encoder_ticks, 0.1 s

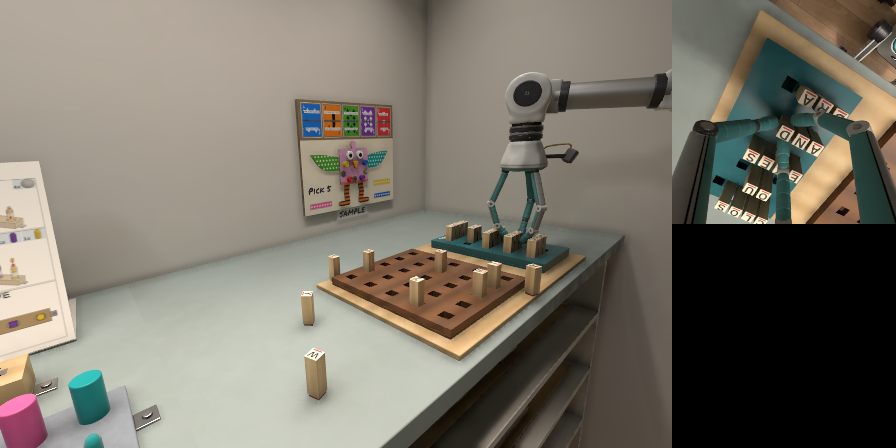R joints 96 70 -87 92 -90 93 107, 527 -397 54, 0 0 -100, -9 100 0, 18, tips 0 -14 199, 15 7 200, -14 7 200. Torso joints 285. Base. Camera 183 303 258, 81 -53 -23, -56 -83 -5
3142,2848,1053,3095,1024,3111,3261,18,0,-14,199,15,7,200,-14,7,200,285,0,0,2048

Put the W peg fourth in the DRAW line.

3142,2848,1053,3094,1024,3111,3260,24,0,-18,199,17,9,200,-16,9,200,285,0,0,2048
